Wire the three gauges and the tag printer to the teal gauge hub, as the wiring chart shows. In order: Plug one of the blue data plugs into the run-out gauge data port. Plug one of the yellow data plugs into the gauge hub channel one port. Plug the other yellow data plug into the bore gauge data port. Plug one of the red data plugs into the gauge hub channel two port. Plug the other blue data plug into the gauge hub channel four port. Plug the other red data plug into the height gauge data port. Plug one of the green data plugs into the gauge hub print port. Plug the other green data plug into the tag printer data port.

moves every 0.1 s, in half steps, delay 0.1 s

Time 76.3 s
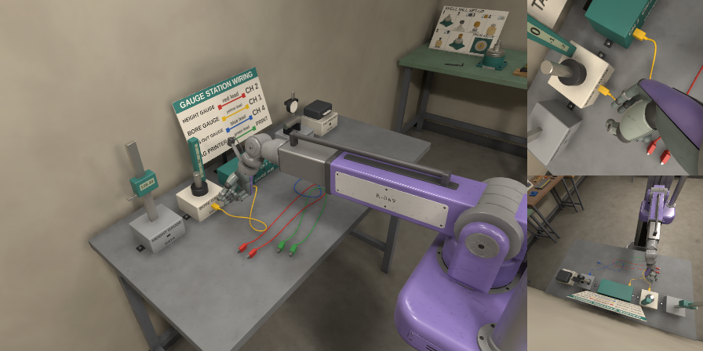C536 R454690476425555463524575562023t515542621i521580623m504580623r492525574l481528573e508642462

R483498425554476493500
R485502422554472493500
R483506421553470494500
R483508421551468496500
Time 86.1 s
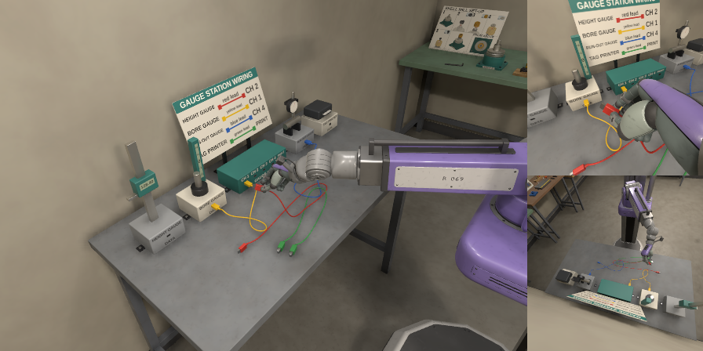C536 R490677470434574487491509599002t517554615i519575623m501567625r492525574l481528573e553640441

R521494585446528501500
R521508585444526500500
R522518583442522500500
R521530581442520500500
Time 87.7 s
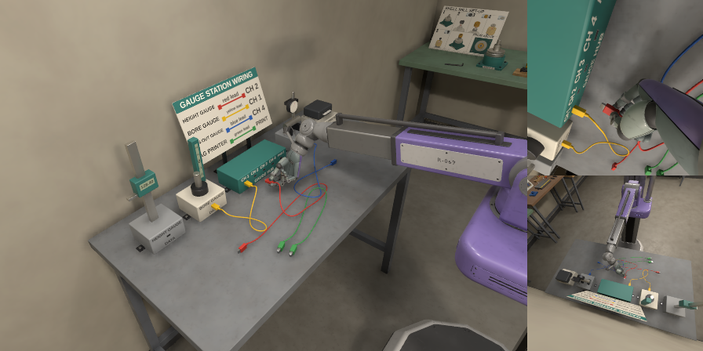C536 R494705521418521446515598515002t517554615i519575623m501567625r492525574l481528573e551663523

hold
hold
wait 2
R503498499
R503498497
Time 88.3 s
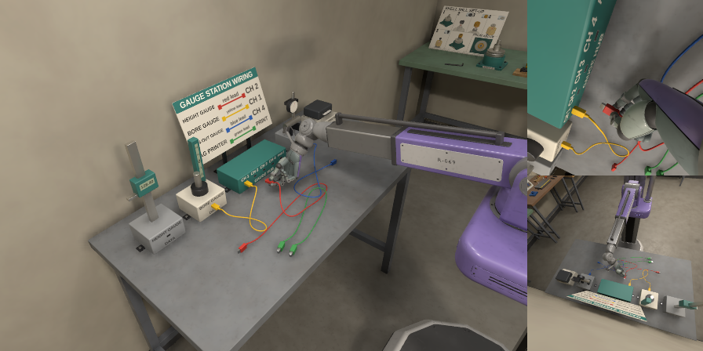C536 R494705521419522446516598515002t517554615i519575623m501567625r492525574l481528573e550662523

hold
hold
hold
R490500509502500505500
R480502520503502510500
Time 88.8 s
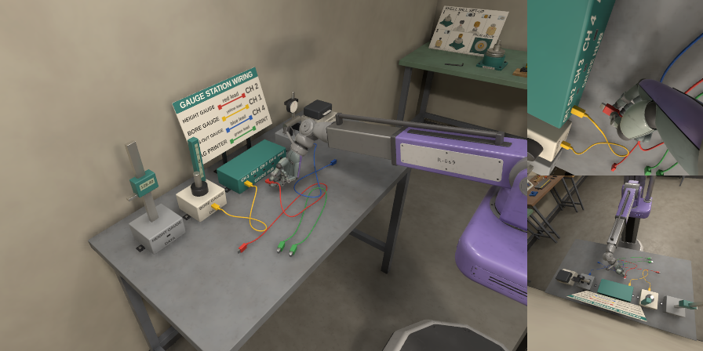C536 R494705520419522446516598515002t517554615i519575623m501567625r492525574l481528573e550662523

R472506528504504512500
R472506528503504514500
R476504523504502512500
R483502517504502508500
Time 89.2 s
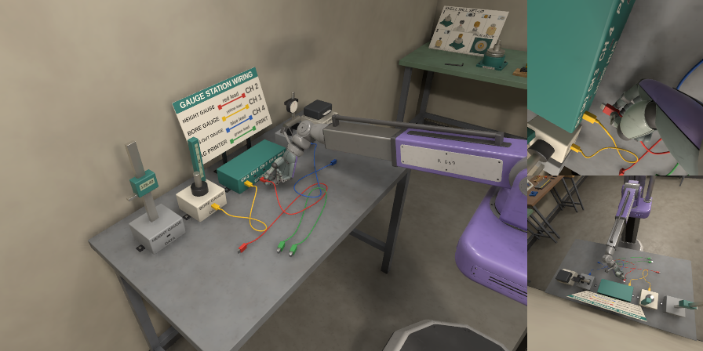C536 R489706525416516448508598517002t517555615i519575623m501567625r492525574l481528573e548666526

hold
R499498502499502502500
hold
hold
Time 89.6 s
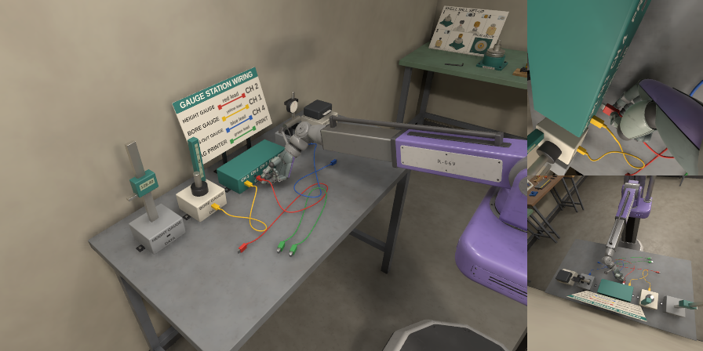C536 R486707528415514449505598518002t517555615i519575623m501567625r492525575l481528573e547667528

R502498501
R501500503501498498500
R499500504
R496498505
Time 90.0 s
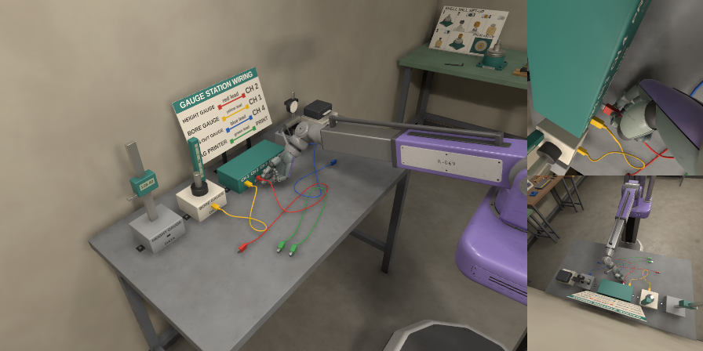C536 R486707528416514448506598518002t517555615i519575623m501567625r492525574l481528573e546667528

R496496505
R496496505
R499498504
R499498504
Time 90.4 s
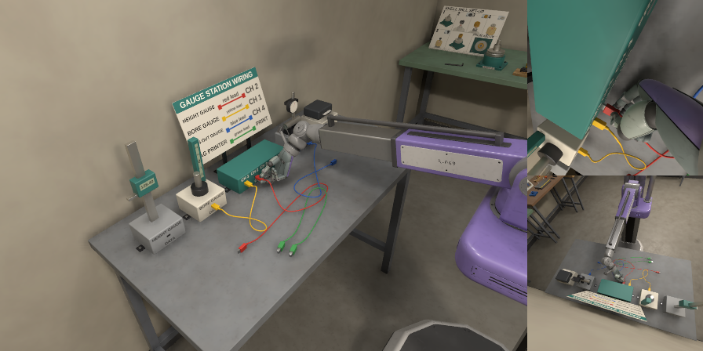C536 R485707529416515448506598518002t516555615i519575623m501568625r492525575l481528573e545667529

Rt505503497i501489499
Rt507504496i501491499
Rt508506494i501492499
R494498504t506512491m501492498
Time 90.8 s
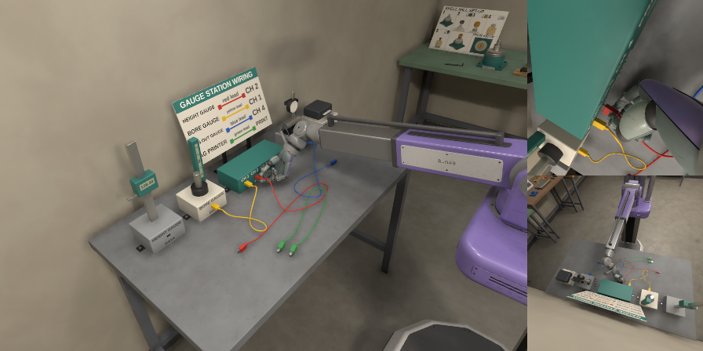C536 R485707529416515448506598518002t520551616i519572623m502563624r492525575l481528573e545667530

R491500507t504517489m501495499
R488502510t501521487m501497499
R484502513
Rt497505498
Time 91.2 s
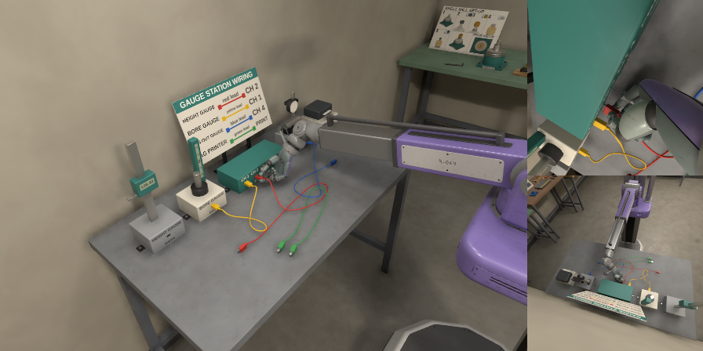C536 R485707529416515448506598518001t520553615i519574623m501565625r492525575l481528573e544667530

Rt498506498
Rt499508497i501494500
Rt500512495
Rt501514492
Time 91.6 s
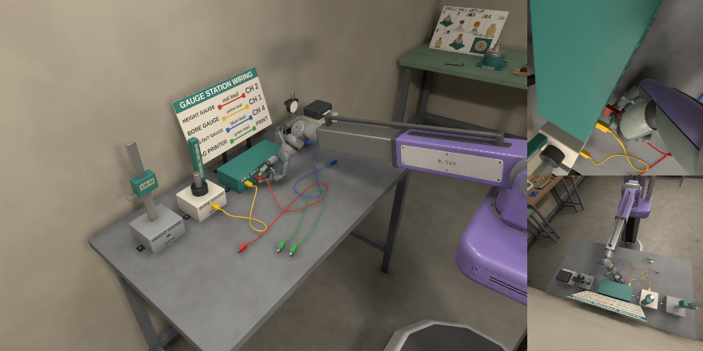C536 R483707530416515448506598518003t517553616i520574623m501567625r492525575l481528573e543668531

Rt502516490
R493500506
R490500509
hold
hold
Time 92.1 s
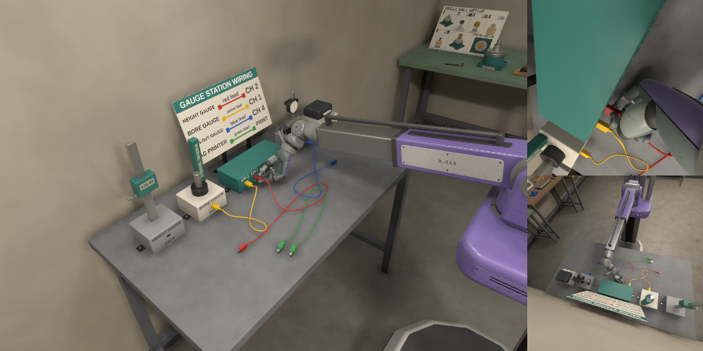C536 R483707531416515448506598518002t517554616i520575624m500568626r492525575l481528573e543668531

R490500509
R488498508
hold
hold
R494500504
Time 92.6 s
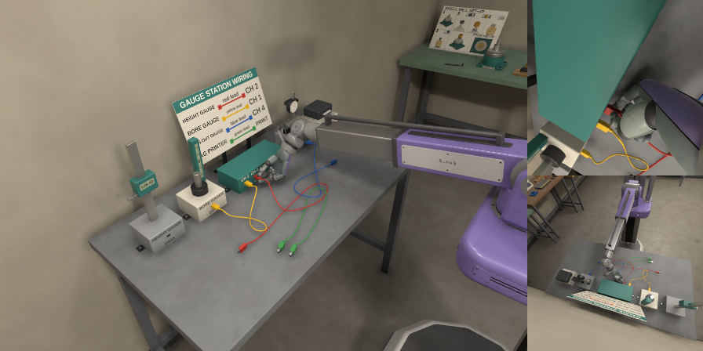C536 R483707531416515448507598517002t517554616i520575624m500568625r492525575l481528573e542668532

R499500502
R503498497
R506498496
R506498496
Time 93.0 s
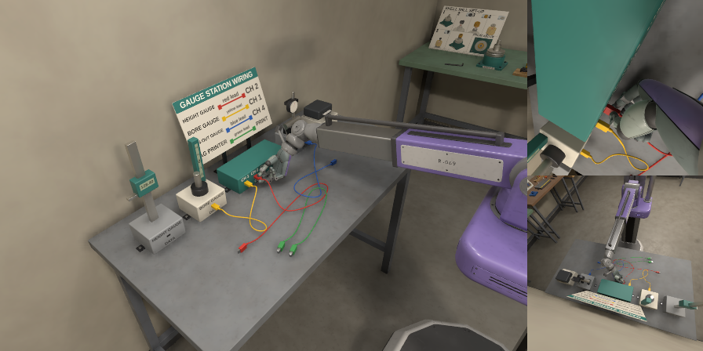C536 R484707530416515448506598518002t518554616i520575624m501568626r492525575l481528573e543667531

hold
Rt500502497
Rt499503496i500493500
Rt496491504i500504500m499508500
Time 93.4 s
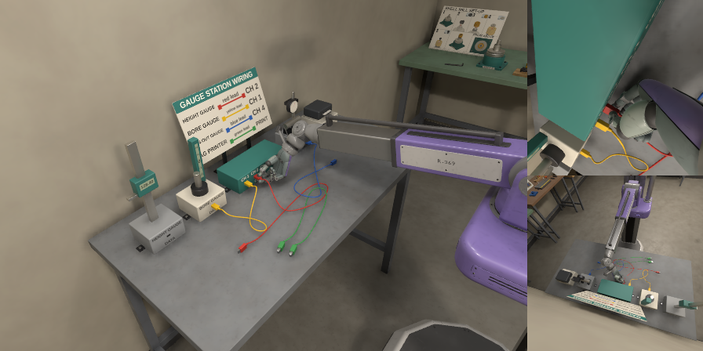C536 R484707530416515448506598518003t519554616i521575624m502568626r492525575l481528573e544667530

Rt492484508i500508500m499515501
Rt490477510i500510500m499515501
Rt497490504i500504499m500511499
Rt502502499i500501500m502502498
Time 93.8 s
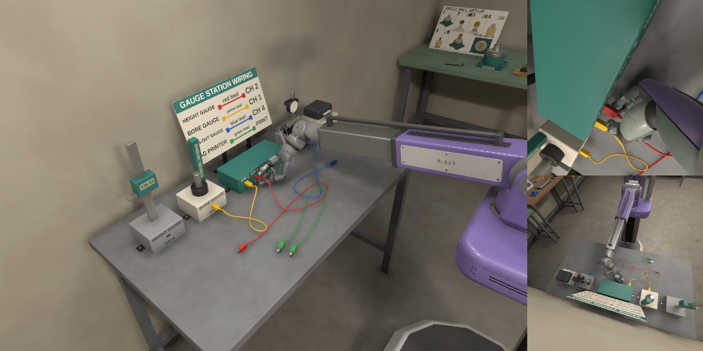C536 R484707530416515448506598518028t513538623i521582624m501579626r492525575l481528573e544667530

Rt504508497i500497500
Rt503506498i500497500m504497497
Rt502504499m504498497
Rt501502499m503499497
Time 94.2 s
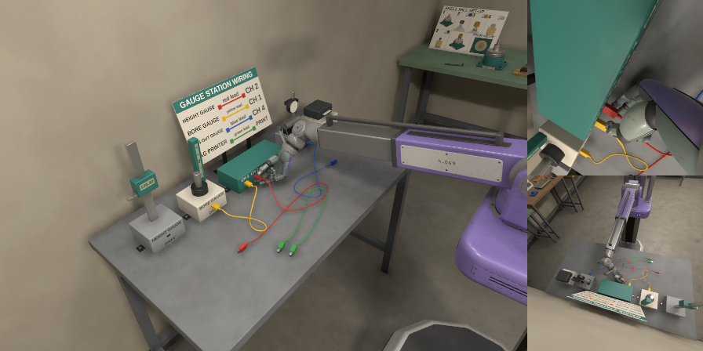C536 R484707530416515448506598518025t515540622i521581623m503579624r492525575l481528573e544667530

Rm501503499
Rm498507502
Rm496509503
Rm493507503
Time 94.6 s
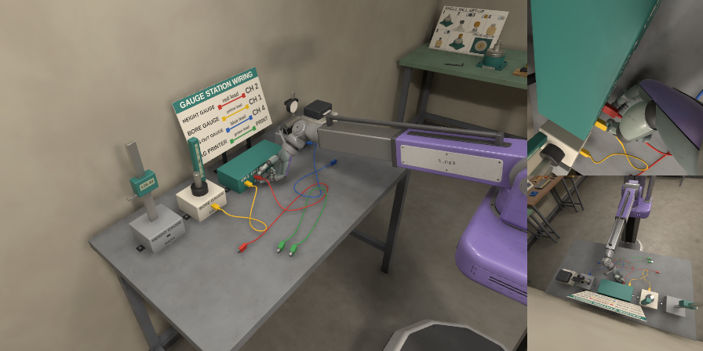C536 R484707530416515448506598518022t516542621i521580623m505579622r492525575l481528573e544667530

R506500500m492506502
R524498511m494503501
R545492523500502500500m499500500
R562470530504508495500m506496498
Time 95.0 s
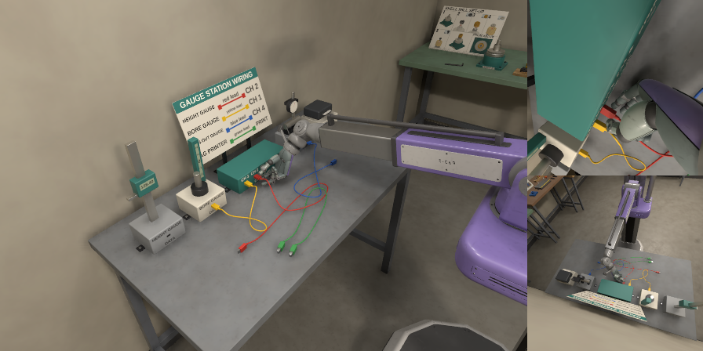C536 R487707531416515448506598518024t516542621i521580623m497584625r492525575l481528573e545667531

R571448527507514488500m507495498
R579444523511516470500m505497499
R583456518514516452500
R585468519515520444500m500501500
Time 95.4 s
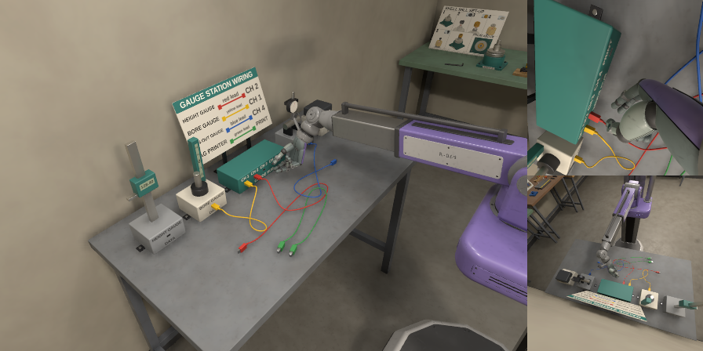C536 R502699537415531458522595523022t516542621i521580623m504579623r492525575l481528573e556656531

R587478518517522444500
R590488517519526445500
R588494516519528445500
R586500515520530446500
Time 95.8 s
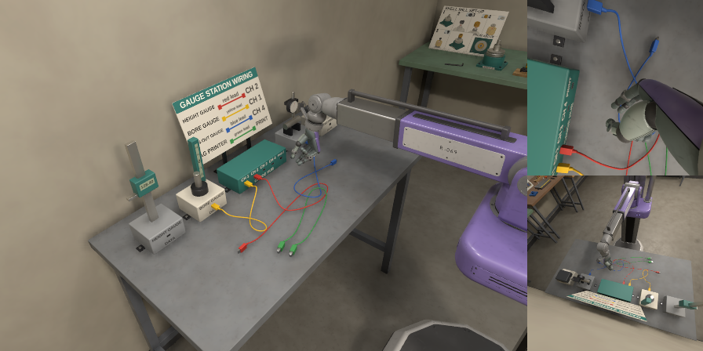C536 R520696542428565477560576526023t516542621i521580623m504580623r492525575l481528573e558642525

R585504517524532447500
R580508515525532450500
R574510513527532450500
R566512512529530451500
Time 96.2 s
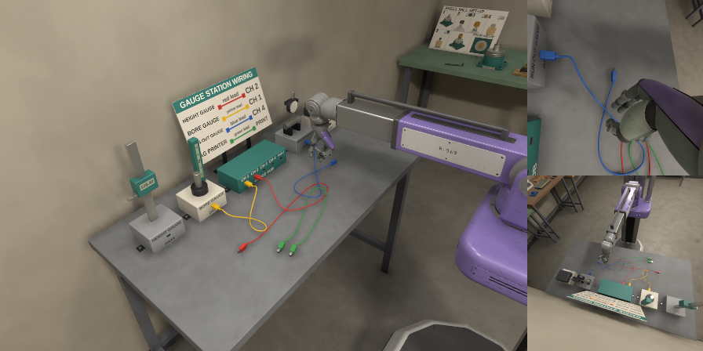C536 R538698546453588502587545519023t516542621i521580623m504580623r492525575l481528573e556640519

R560516510531528452500
R550520508531524458500
R542522507526520465500
R532524506516514474500
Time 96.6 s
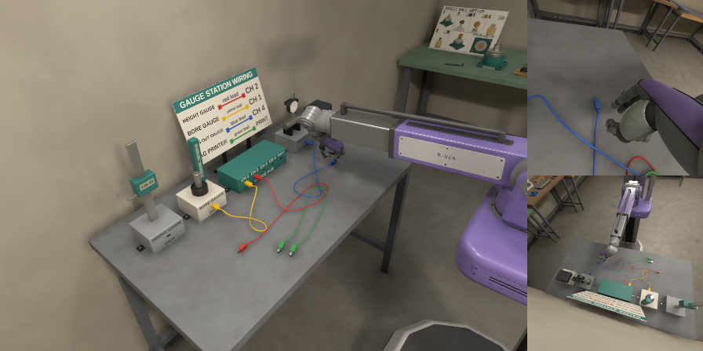C536 R551702549485595528599514508023t516542621i521580623m504580623r492525575l481528573e550648513

R524526505509510482500
R514518503
R504506500501502496500
hold
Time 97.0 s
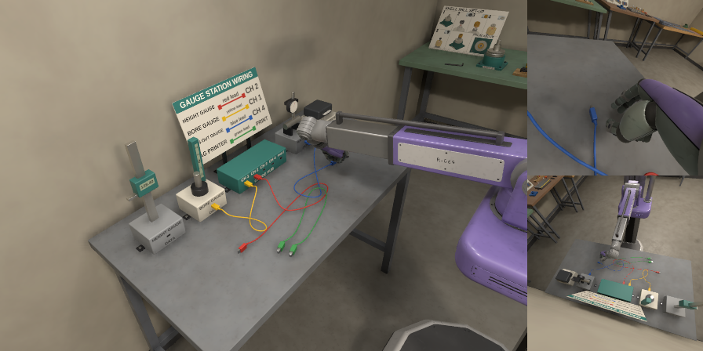C536 R555707550496594534600503503023t516542621i521580623m504580623r492525575l481528573e548656513

hold
Rt499492501m500493500
Rt499488501m499489502
Rm500481496
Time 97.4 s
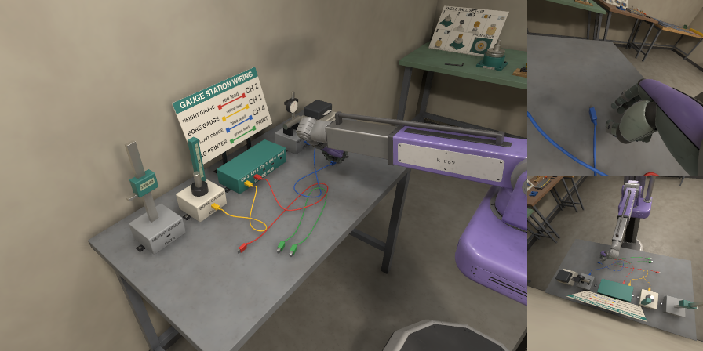C536 R555707550497594534600502503025t515538622i521580623m504577623r492525575l481528573e547656513

Rt500494500m501480493
Rm501480492
Rm501482490
Rm501483488
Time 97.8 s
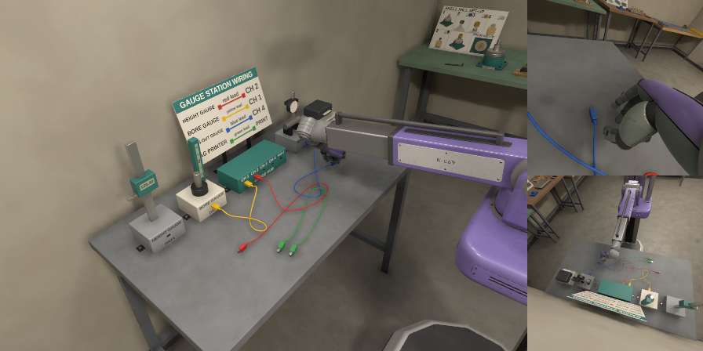C536 R555707550497594534600502503021t515530622i521580623m504552617r492525575l481528573e547656513

Rm501484487
Rm501488487
Rm500493490
Rm500496492
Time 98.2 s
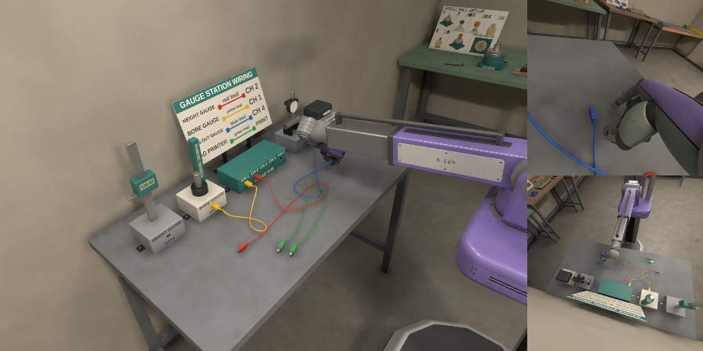C536 R555707550497594534600502503011t515530622i521580623m506533601r492525575l481528573e547656513

Rm500498493
R503500503
R503508516
R503520531
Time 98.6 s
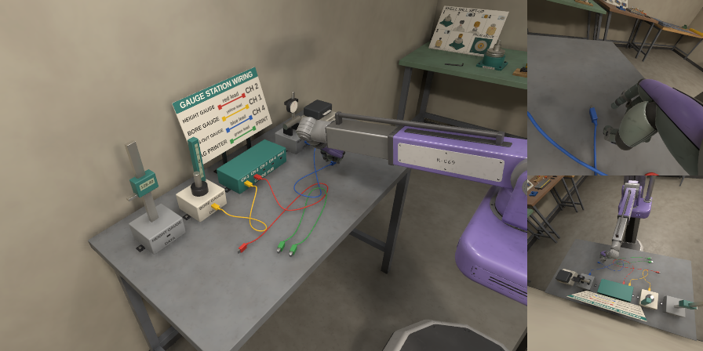C536 R555707551497594534600502503010t515530622i521580623m506531593r492525575l481528573e547656513

R503532533
R503540527502498501500
R501536515
R502528505499496502500
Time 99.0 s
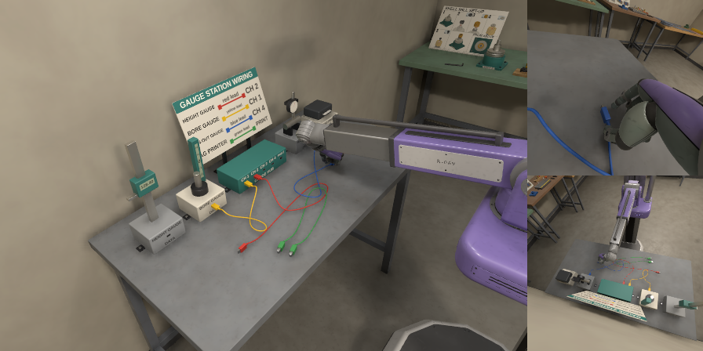C536 R555714557497594535600502503010t515530622i521580623m506531592r492525575l481528573e547662518

R504514500499482502500
R508504496500466500500
R511498493500454500500
R510498495500448500500t499501500
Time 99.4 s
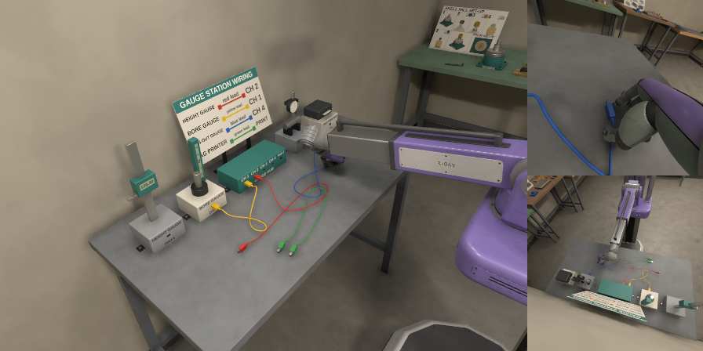C536 R556717557491594533598502519010t516530622i521580623m506530592r492525575l481528573e550665516

R512498496500446500500t498501500
R511498498502446501500
R513498499502448501500t498500500
R511500500500446500500
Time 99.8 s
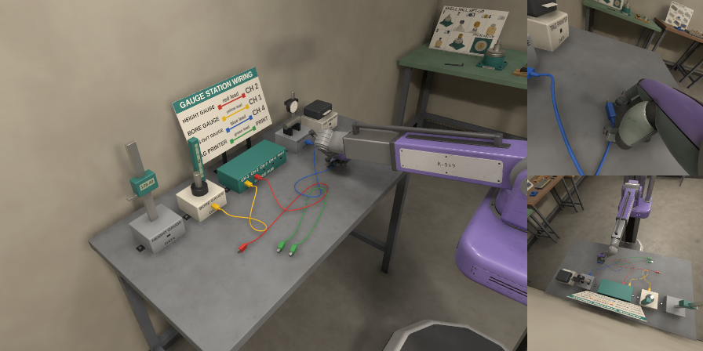C536 R557717556480594528584502554010t515530622i521580623m506530592r492525575l481528573e562664508

R510500502500446500500t498499500
R512500502502446501500
R512500502502448501500t498498500
R511500504500448500500t498499499
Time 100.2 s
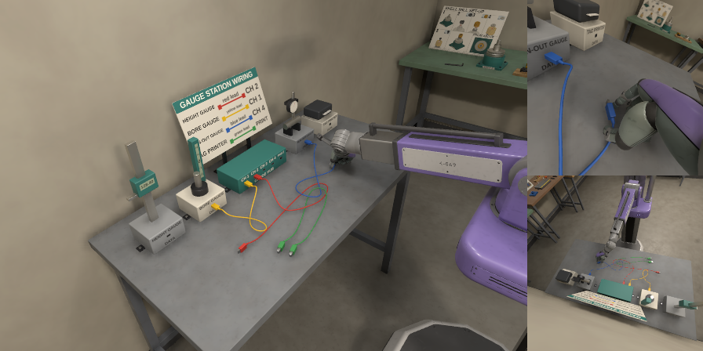C536 R559717556471594518558502582010t515530622i521580623m506530592r492525575l481528573e575664505

R509500504500448500500t498500499
R509500505499446502500t499502499
R511498506499446502500t499503499
R510498508500448500500t500504499
